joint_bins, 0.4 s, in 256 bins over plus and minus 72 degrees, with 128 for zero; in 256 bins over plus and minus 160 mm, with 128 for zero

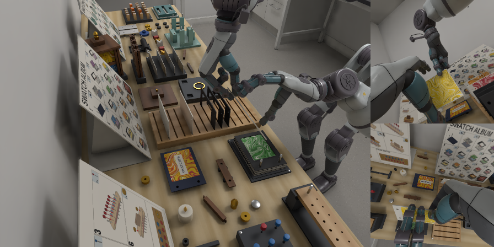R joints 114 10 -70 63 74 -95 82, 863 114 222, -39 39 -83, 77 -36 -53, 0, tips 21 49 153, 25 66 155, 9 56 78. L joints 54 37 -28 119 -10 -41 50, 825 168 196, 82 -13 -56, -56 10 -83, 119, tips 21 23 146, 30 -138 148, 6 -139 149. Torso joints 410. Base. Camera 1245 590 650, -33 -66 -67, -89 45 -1

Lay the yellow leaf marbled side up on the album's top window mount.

128 128 128 129 128 128 128 1 128 128 128 128 128 128 128 128 128 129 126 127 124 125 129 129 245 128 117 133 128 139 132 128 139 131 128 128 128 128
